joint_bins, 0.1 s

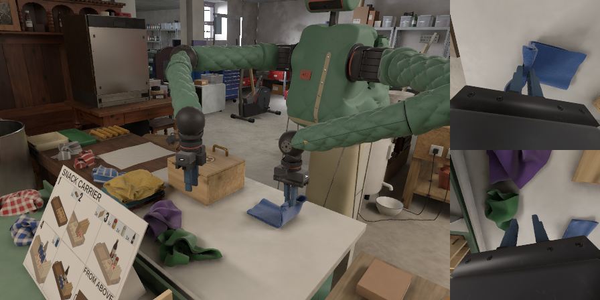R joints 91 14 -108 79 -86 73 -54, 857 77 181, 0 0 -100, -88 -47 0, 30. L joints 92 53 -122 127 70 -70 86, 562 243 94, -1 7 -100, 15 -99 -7, 11. Torso joints 786. Camera 1326 798 616, -60 -72 -35, -77 63 2

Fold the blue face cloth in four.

128 128 128 128 128 128 128 69 130 119 127 126 131 121 134 13 128
